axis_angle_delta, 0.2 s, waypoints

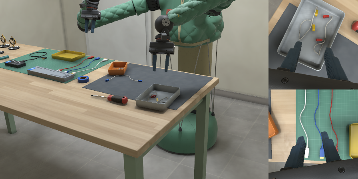R 782 -201 203, 40 14 -91, 32 -95 -1, 32. L 941 438 133, 42 19 -88, 42 -91 1, 44. Camera 2105 1286 644, -69 -60 -39, -64 77 -4

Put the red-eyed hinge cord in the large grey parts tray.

right position: 0.1 0.0 0.0; rotation: -0.05 -0.61 0.79 0.4
left position: -2.0 -0.4 3.2; rotation: 0.66 0.43 0.62 1.0; gripper: 5.0
